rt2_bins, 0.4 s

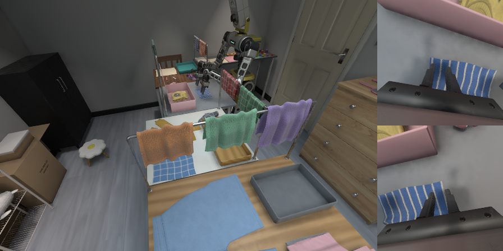R 427 -107 841, 29 7 -95, 7 -100 -5, 26. L 427 103 847, 23 -3 -97, 6 -100 5, 26. Base. Camera 802 1453 1583, -12 -76 -64, -98 21 -6

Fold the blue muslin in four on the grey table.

0 142 130 111 127 139 125 195 128 138 108 127 127 131 196 128 128 128
